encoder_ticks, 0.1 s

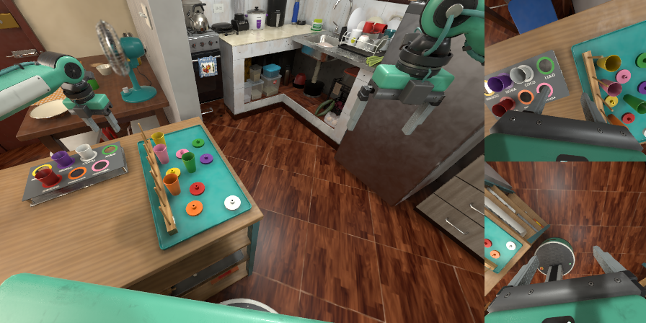R joints 114 51 -91 108 -70 102 -121, 522 -247 325, 0 0 -100, 0 -100 0, 110. L joints 96 70 -92 83 90 -89 20, 614 555 175, 9 1 -100, 12 -99 0, 64. Torso joints 567. Base. Camera 135 12 578, 68 9 -72, 13 -99 0
3341,2627,1012,3277,1248,3204,672,110,3138,2839,1000,2992,3068,1040,2278,64,567,0,0,2048

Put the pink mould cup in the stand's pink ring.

3341,2627,1012,3277,1248,3204,672,110,3137,2793,1012,3019,3074,1005,2413,65,567,0,0,2048
